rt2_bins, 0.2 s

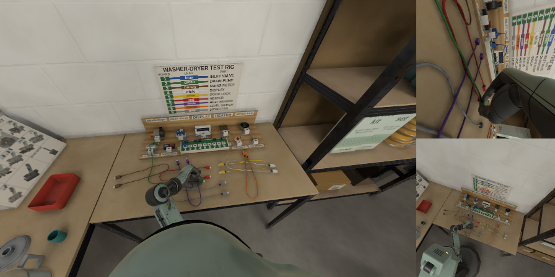R 460 -82 861, -12 -70 -71, 97 -25 8, 2, tips 20 42 147, 22 71 149, 8 54 76, -14 51 68. Base. Head -17 46. Camera 107 -24 1547, 67 -20 -72, -29 -96 0

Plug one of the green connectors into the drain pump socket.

0 142 144 164 138 101 134 255 129 130 127 128 126 127 128 128 128 128 128 128 128 128 128 128 128
